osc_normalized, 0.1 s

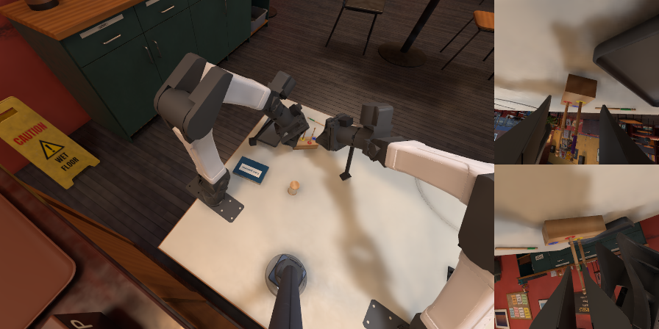R 410 125 874, 27 82 -50, -93 35 9, 14. L 381 215 847, 46 -52 -72, 73 69 -3, 60. Camera -104 42 1432, 43 33 -84, 60 -80 0

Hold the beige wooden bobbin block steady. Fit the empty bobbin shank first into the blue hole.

[0.001, -0.003, -0.003, -0.006, -0.005, 0.001, 0.63, 0.000, 0.000, 0.000, 0.000, 0.000, 0.000, -0.60]
